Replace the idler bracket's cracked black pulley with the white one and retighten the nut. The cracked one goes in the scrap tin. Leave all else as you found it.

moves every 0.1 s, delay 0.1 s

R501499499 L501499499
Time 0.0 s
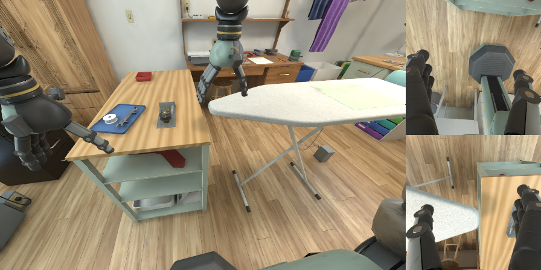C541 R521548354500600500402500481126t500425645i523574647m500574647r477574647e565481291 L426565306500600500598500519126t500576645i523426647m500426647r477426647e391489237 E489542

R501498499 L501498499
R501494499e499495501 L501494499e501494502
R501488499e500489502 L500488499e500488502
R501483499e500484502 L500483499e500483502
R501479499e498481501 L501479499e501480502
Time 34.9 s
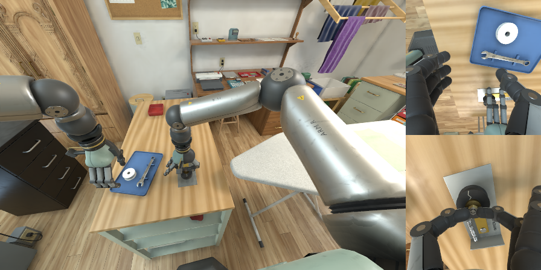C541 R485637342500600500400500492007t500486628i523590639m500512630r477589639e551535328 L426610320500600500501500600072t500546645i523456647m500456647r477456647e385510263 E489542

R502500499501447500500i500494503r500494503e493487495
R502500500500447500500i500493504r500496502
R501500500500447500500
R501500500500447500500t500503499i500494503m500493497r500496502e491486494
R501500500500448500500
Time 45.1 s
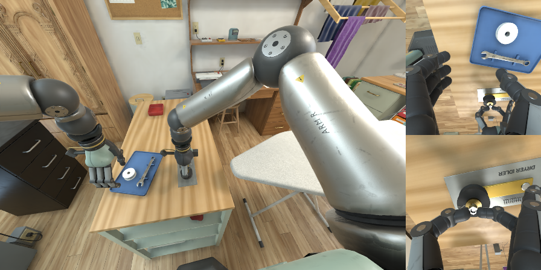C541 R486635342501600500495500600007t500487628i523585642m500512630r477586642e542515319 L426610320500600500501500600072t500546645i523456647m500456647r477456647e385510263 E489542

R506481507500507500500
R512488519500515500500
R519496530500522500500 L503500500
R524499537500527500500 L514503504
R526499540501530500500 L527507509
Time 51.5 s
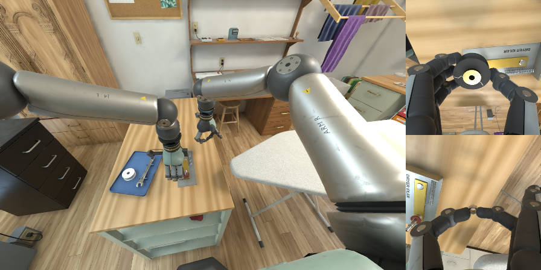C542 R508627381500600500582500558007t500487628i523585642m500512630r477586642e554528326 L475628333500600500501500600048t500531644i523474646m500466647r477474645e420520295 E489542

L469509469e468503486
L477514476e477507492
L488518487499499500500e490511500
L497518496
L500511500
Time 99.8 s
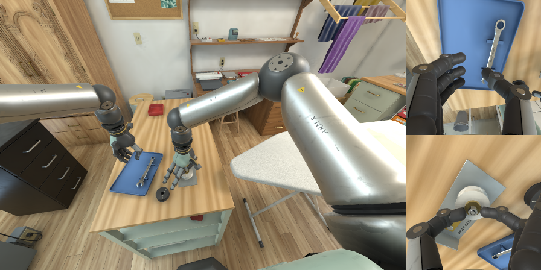C541 R486637342500600500441500419019t500481629i523600631m500518630r477602629e548527325 L422626351501600499599499490025t500523645i523479646m500479647r477479647e398524285 E489542

R501499499500447500500e494495497
R501499499500447501500e500503501
R501499499500446501500e500502501
R501499499501446500500e499503501
R501499499501447500500e497502500
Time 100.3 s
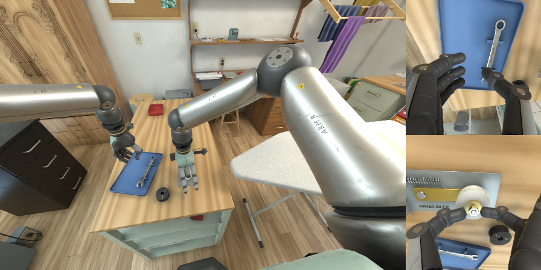C541 R486638342500600499538500407019t500481629i523600631m500518630r477602629e546523323 L422626351501600499599499490025t500523645i523479646m500479647r477479647e398524285 E489542

R501500499500447500500e498501500
R501499499500446500500e499503501
R501499499500446500500
R501499500500447500500e498501500
R500499499500447501500e500503501
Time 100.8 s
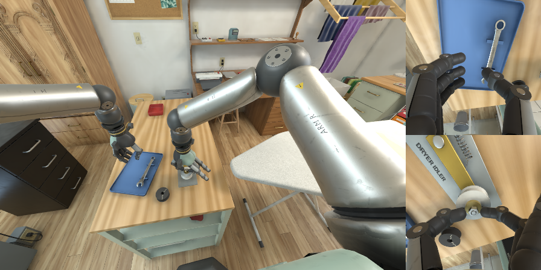C541 R486637342501600500599499484019t500481629i523600631m500518630r477602629e545523323 L422626351501600499599499490025t500523645i523479646m500479647r477479647e398524285 E489542

R501499499500446501500e499501500
R502499499500446500500e499501500
R501499499500446500500t500504500i500502498m500497500e497501500
R500499499500446500500t500505500m500496500e498501500
R500499499501459500500m500496500
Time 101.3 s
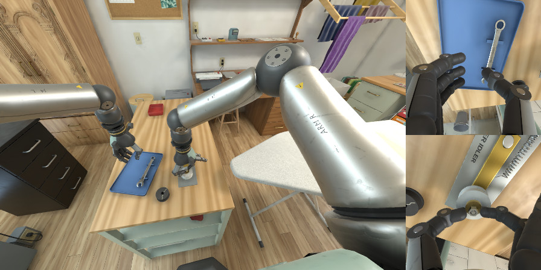C541 R486637342501600499565500576017t500482629i523600631m500516630r477602629e545523323 L422626351501600499599499490025t500523645i523479646m500479647r477479647e398524285 E489542

R501499499500481500500t500499500m500500501
Rt500501499i500502498m500497499r500498502
R501500499500500501500t500503498i500499501m500494497r500494505
R501500499t500505498i500496503m500492496r500494505
Rt500504498i500494505r500494505
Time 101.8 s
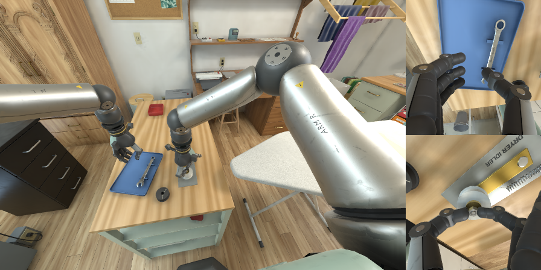C541 R486637342500600500542500591009t500485628i523598633m500512629r477599632e545522322 L422626351501600499599499490025t500523645i523479646m500479647r477479647e398524285 E489542

R501499499500512500500t500504498i500493505m500493497r500494505
R501499499500534500500i500493505r500493505
R501500499500548500500r500493505
R501500499500552500500i500495503
R501500499500553500500r500495503
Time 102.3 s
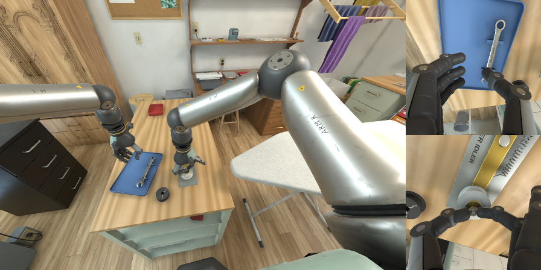C541 R486637342500600500583500556008t500487628i523589640m500512630r477590639e547526324 L422626351501600499599499490025t500523645i523479646m500479647r477479647e398524285 E489542

R501500499500553500500i500497502
R501500499500553499500i500497502
R500500499500553499500r500497502
R500500499500553500500i500499500m500492496r500497502
R500500499500552500500
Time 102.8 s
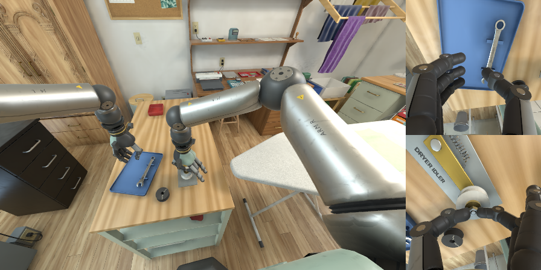C541 R486637342500600500591499460008t500487627i523584643m500512630r477585642e551534327 L422626351501600499599499490025t500523645i523479646m500479647r477479647e398524285 E489542

R500500499500553500500t500503499i500499500r500500499e503513503
R500500499500554500500i500497501r500501499e500505501
R500500499500553500500i500496502r500499500e498501500
R500500499500553500500i500496502r500496502e499501500
R500500499500553500500e499502500
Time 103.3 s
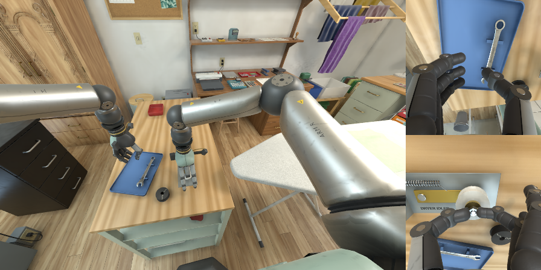C541 R486637342500600500515500401008t500487628i523581644m500512630r477583643e553539329 L422626351501600499599499490025t500523645i523479646m500479647r477479647e398524285 E489542

R500500500500553500500e498502500
R500500500500553500500e497501500
R500500500500553500500i500498500r500498500e497501500
R501500500500553500500e497501500
R501500500500553500500e497502500
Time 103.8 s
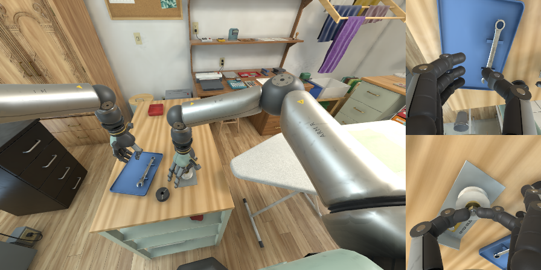C541 R486637342499600500424500435008t500486628i523578645m500512630r477578645e553539329 L422626351501600499599499490025t500523645i523479646m500479647r477479647e398524286 E489542

R501500500500553500500e498501500
R501500500500553500500e498501500
R501500500500552500500e498501500
R501500500500553500500e497503500
R501500500500553500500e498502500
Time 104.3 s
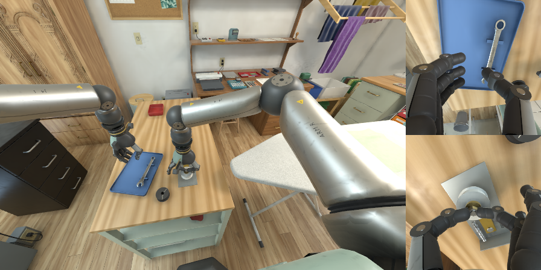C541 R486637342500600500404500530008t500486628i523577645m500512630r477578644e553539329 L422626351501600499599499490025t500523645i523479646m500479647r477479647e398524286 E489542

R502500500500553500500e500505501
R502500500500541500500t500502499m500496498
R502500499500519500500t500500499m500499500
Rt500499500m500501500
R502500499500500500500
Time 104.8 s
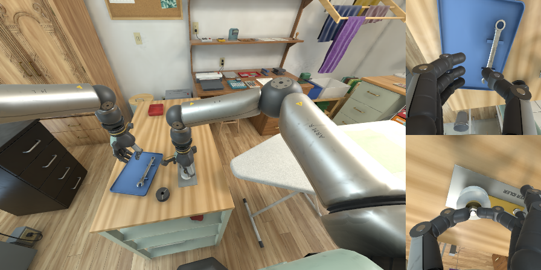C541 R486637342500600500444500583008t500486628i523577645m500512630r477578644e553541329 L422626351501600499599499490025t500523645i523479646m500479647r477479647e398524285 E489542

R501500499t500498500m500501500
Ri500502499m500502500r500502499
Rt500495500i500503499m500504500r500503499
Rt500496500i500503499m500505500
Rt500497501i500508496m500503500r500508496
Ri500514492r500514492
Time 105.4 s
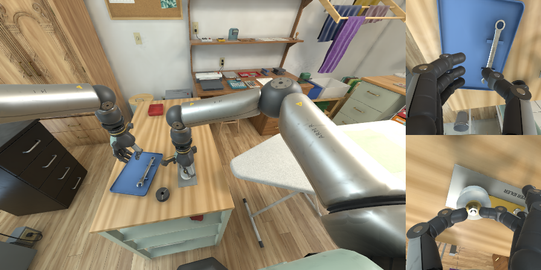C541 R486638342500600500444500583017t500482628i523580644m500516630r477581643e553541329 L422626351501600499599499490025t500523645i523479646m500479647r477479647e398524285 E489542

Ri500516490r500516490
Ri500514491r500513491
Ri500509494m500500501r500509493
Ri500505496
Ri500502498r500503497
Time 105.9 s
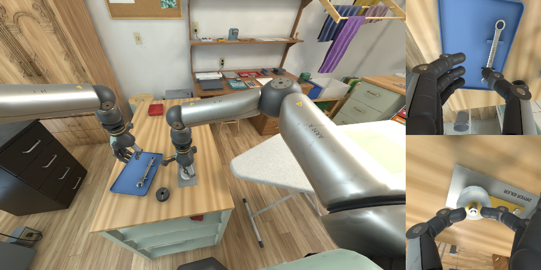C541 R486638342500600500444500583019t500481628i523600632m500518630r477599632e553541329 L422626351501600499599499490025t500523645i523479646m500479647r477479647e398524285 E489542

R501499499500488500500i500502498
R501499499500467500500i500503497r500501499e496491498
R501499499500452500500i500504496
R501499499500448500500
R501499499500446500500e494487496
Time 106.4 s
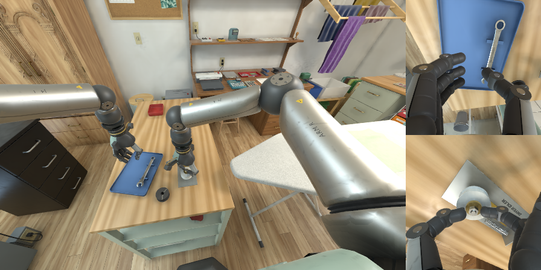C541 R486638342500600500414500552019t500481629i523600632m500518631r477602629e552537328 L422626351501600499599499490025t500523645i523479646m500479647r477479647e398524285 E489542

R501499500500447501500
R501499500500447501500e493485495
R501499499500447500500
R500499499500447500500
R500499499500447500500
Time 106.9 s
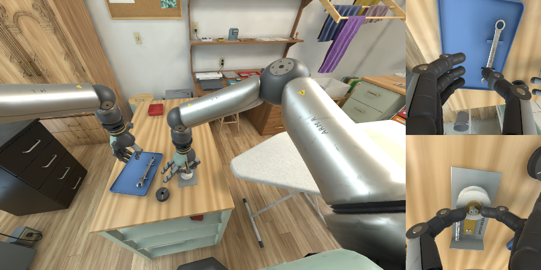C541 R486637342500600500411500454019t500481629i523600631m500518631r477602629e549529326 L422626351501600499599499490025t500523645i523479646m500479647r477479647e398524285 E489542

R501499499500446500500e491487494
R501499500500447501500
R501499499500447501500e496496498
R501499499501446500500e500503501
R501499499501447500500
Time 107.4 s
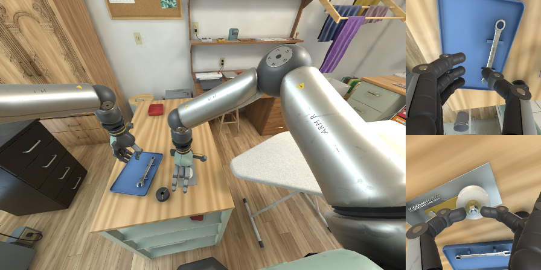C541 R486638342500600500492500400019t500481629i523600631m500518631r477602629e546523323 L423626351501600499599499490025t500523645i523479646m500479647r477479647e398524285 E489542

R501500499500448500500e499501500
R501499499500447500500e500503501
R501499499500447500500e499503501
R501499499500446500500e499502501
R501499499500446500500
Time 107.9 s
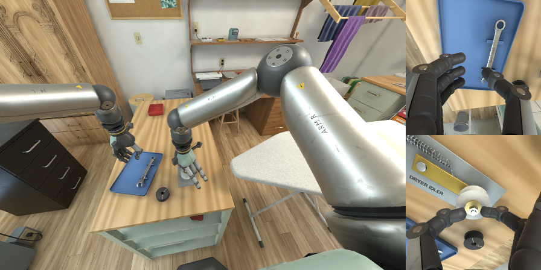C541 R486637342500600500580500440019t500481629i523600631m500518631r477602629e546523323 L422626351501600499599499490025t500523645i523479646m500479647r477479647e398524285 E489542

R501499500500447500500e498501500
R500499499500447500500e500503501
R501500499500447501500e499502500
R501499499500447501500e499501500
R501498499500447500500t500503501i500503498m500496500e498500500
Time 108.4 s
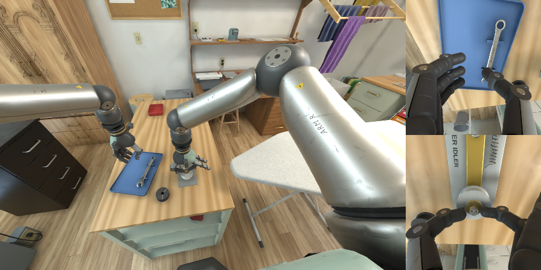C541 R486637342500600500593500537019t500481629i523600631m500518631r477602629e545523323 L422626351501600499599499490025t500523645i523479646m500479647r477479647e398524285 E489542

R501499499500447500500t500505501m500495500e498502501
R501500499500458500500t500505500m500495500
R501499499500481500500t500502500m500499500
Rt500501499i500499501m500496498r500499501
R501499499500500500500t500502497i500494505m500493496r500495504
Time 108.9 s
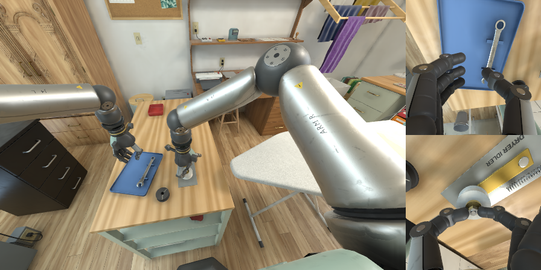C541 R486637342501600500540500591011t500485629i523602629m500513631r477602629e545522322 L422626351501600499599499490025t500523645i523479646m500479647r477479647e398524285 E489542

R501500499t500504497m500492495r500494505
R501500499500512500500t500502498i500494505m500494497r500494505
R501500498500533500500t500501500i500494505m500496499r500494505
R501500498500548500500t500502500i500493505m500495498r500493505
R501500499500553500500i500496503r500493505
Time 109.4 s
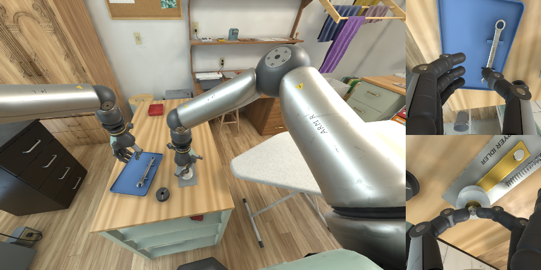C541 R486637342501600500560500580008t500486628i523595635m500511630r477595635e546524323 L423626351501600499599499490025t500523645i523479646m500479647r477479647e398524285 E489542

R501500499500554500500m500494498r500494504
R500500499501553500500i500498501r500495503
R500500499501552500500i500498501
R500501499500552500500i500498501m500494497r500497501
R501501499500553500500i500497502r500497502
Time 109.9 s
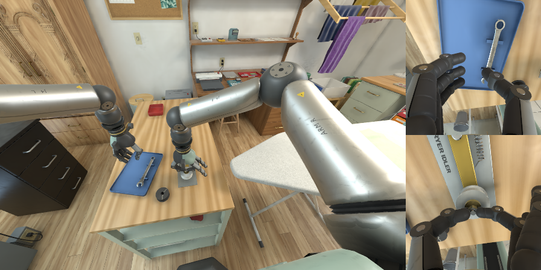C541 R486637342500600500600500492008t500486628i523589639m500511630r477587641e550532327 L422626351501600499599499490025t500523645i523479646m500479647r477479647e398524285 E489542

R501501499500553500500i500496502r500497502
R500501500500553500500e503514503
R500501500500554500500i500497502r500498501e499507501
R501501500500553500500i500496502e498502500
R501500500500553500500e498502500
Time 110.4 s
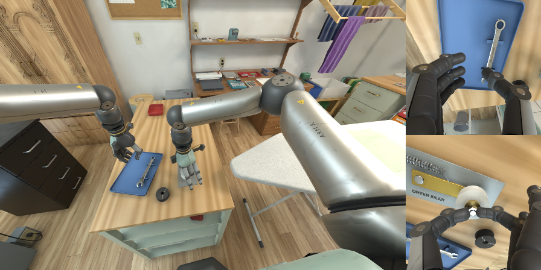C541 R486637342500600500547500412008t500486628i523585642m500511630r477583643e553539329 L422626351501600499599499490025t500523645i523479646m500479647r477479647e398524285 E489542

R501500500500553500500i500499500e498502500
R501501500500553500500e498501500
R501501500500553500500e497500500
R501500500500553500500e498501500
R501501500500553500500e498501500
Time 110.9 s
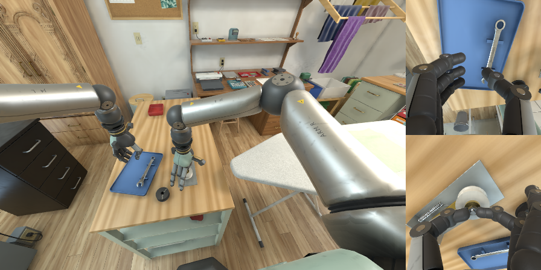C541 R486637342500600500451500413008t500486628i523583643m500511630r477582643e553538329 L422626351501600499599499490025t500523645i523479646m500479647r477479647e398524285 E489542

R502501500500552500500
R502501500500553500500e498502500
R502500500500554500500e499501500
R502500500500553500500e498500500
R502501500500553500500e498501500
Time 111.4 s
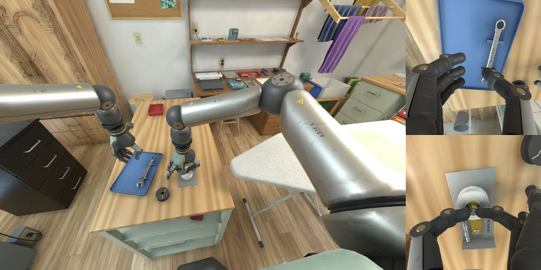C541 R486637342500600501400500496008t500486628i523583642m500511630r477582643e553539329 L422626351501600499599499490025t500523645i523479646m500479647r477479647e398524285 E489542

R502501500500553500500e496498499
R502500499500553500500
R502500499500540500500t500501500m500497499
R502501499500519500500t500500499m500499500
Rt500499500m500501500
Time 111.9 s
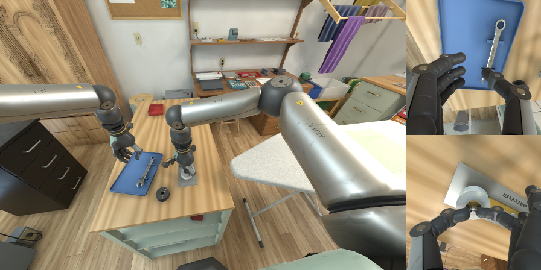C541 R486637342500600500437500578008t500486628i523583642m500511630r477582643e553540329 L423626351501600499599499490025t500523645i523479646m500479647r477479647e398524285 E489542

hold
Rt500498500m500501500
Rt500498500m500502500
R501499499t500496500m500504500
Rm500504500
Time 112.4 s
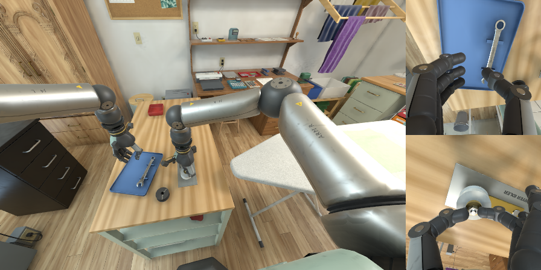C541 R486638342501600500441500581012t500484628i523583642m500514630r477582643e553541329 L422626351501600499599499490025t500523645i523479646m500479647r477479647e398524285 E489542

Ri500501499r500501499
Ri500510494r500510494
Rt500499501i500514491r500513492
Ri500514491r500513491
Ri500509493r500511492
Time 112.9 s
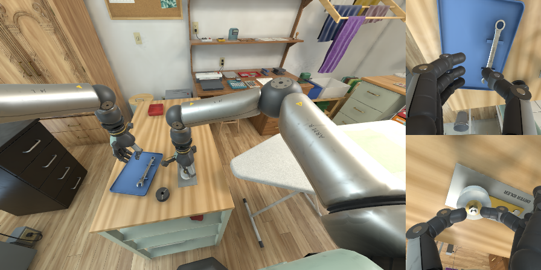C541 R486637342500600500441500581018t500481628i523594636m500517630r477592637e553541329 L422626351501600499599499490025t500523645i523479646m500479647r477479647e398524285 E489542

Ri500506495r500508494
Rr500505496
R501499499500488500500i500503498e497495499
R501499499500466500500r500501499
R500499499500452500500
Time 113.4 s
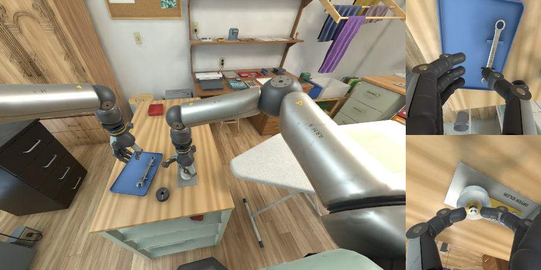C541 R486638342501600500430500571019t500481629i523603629m500517630r477602630e553540329 L422626351501600499599499490025t500523645i523479646m500479647r477479647e398524285 E489542

R500499499500448501500e496488497
R501499499500447501500
R501499500500447500500e492485495
R501499499500447500500
R501499499500447500500r500502498
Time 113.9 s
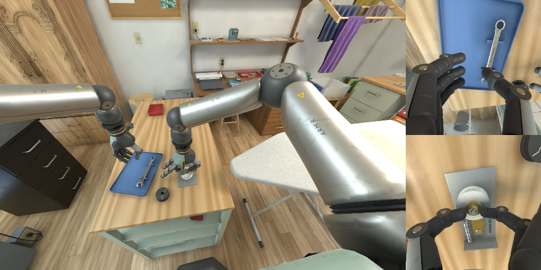C541 R485637342500600500402500479019t500481629i523603629m500517630r477601631e550532327 L422626351501600499599499490025t500523645i523479646m500479647r477479647e398524285 E489542

R501499499500447500500
R500499500500447500500e491486494
R501500499500447500500
R501499499500447501500
R501499499500447501500e496497498
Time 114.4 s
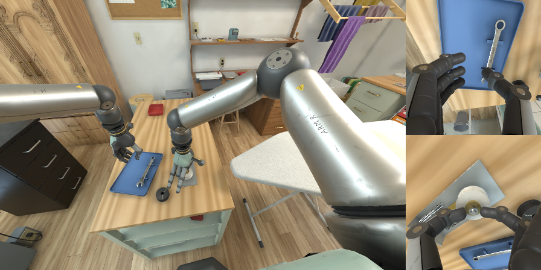C541 R486638342500600500467500406019t500481629i523603629m500517630r477601631e546525324 L422626351501600499599499490025t500523645i523479646m500479647r477479647e398524285 E489542

R501499500500448500500e499501500
R501499499500447500500e497501500
R501499499500447500500e499503501
R500499499501447501500e499501500
R500500499500447501500e498499499
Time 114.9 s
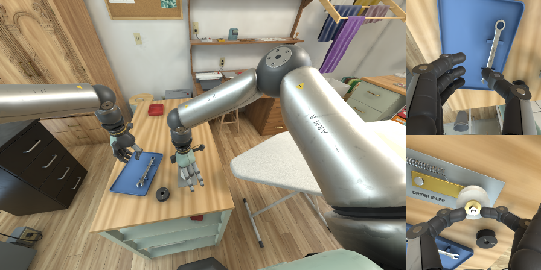C541 R486637342500600499562499421019t500481629i523603629m500517630r477601631e546523323 L422626351501600499599499490025t500523645i523479646m500479647r477479647e398524285 E489542

R501499499500446500500e499503501
R501499499500447500500
R501499499500448500500e498501500
R500499499501447500500e501505502
R501500499500446501500e500503501
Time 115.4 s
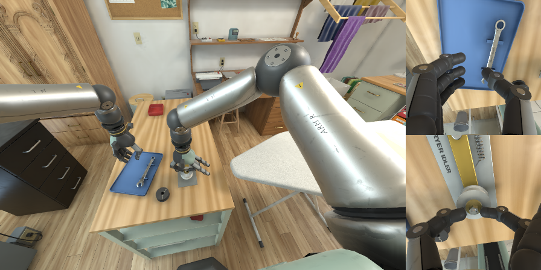C541 R486637342501600499599500511019t500481629i523603629m500517630r477601631e545523323 L423626351501600499599499490025t500523645i523479646m500479647r477479647e398524285 E489542

R501499499500447500500e499501500
R501499499500447500500t500503500m500497500r500502498e499501500
R501499499500447500500t500505500m500496500e498501500
R501499500500459500500m500496500
R501499499500480500500t500504500m500496500r500502498
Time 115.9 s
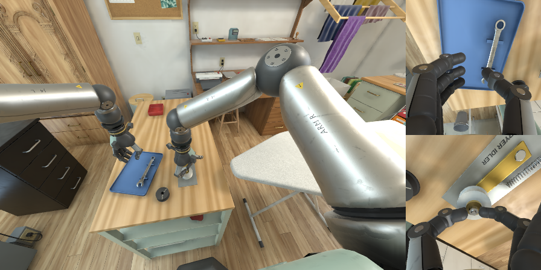C541 R486637342501600500545500589013t500484629i523603629m500515630r477601631e545523323 L422626351501600499599499490025t500523645i523479646m500479647r477479647e398524285 E489542

Rt500503500m500496500
Rt500503500m500500501
Rt500501500m500501500
R501500499500512501500t500502498i500499501m500494497r500501499
R501500499500533500500i500498502
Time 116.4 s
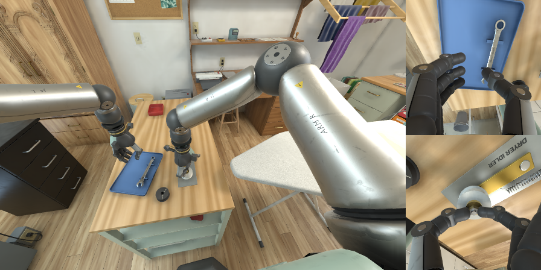C541 R486637342501600500538500592009t500487629i523603629m500513631r477600632e544522322 L422626351501600499599499490025t500523645i523479646m500479647r477479647e398524285 E489542

R501500499500546500500i500497503r500499500
R501500499500550500500
R501499499500551500500i500498502
R501500499500551500500
R500500499500551500500r500503497
